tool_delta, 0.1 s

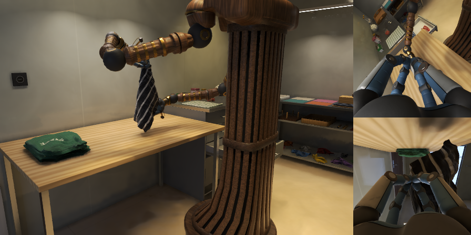R -238 362 1805, -74 24 -62, 33 -68 -65, 1, tips 0 -11 175, 11 1 174, 1 10 174, -10 -2 174. L -203 23 1736, 68 56 47, 63 -14 -76, 0, tips 0 6 181, 14 -3 176, 5 -11 183, -9 -4 181. Base. Camera 1319, 0 22 98, 100 0 0

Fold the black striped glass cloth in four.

R500500500500500500499t500522484i468499474m499467473r532502473 L500500500500500500500t500462472i462503469m495555454r548504456 B500500500
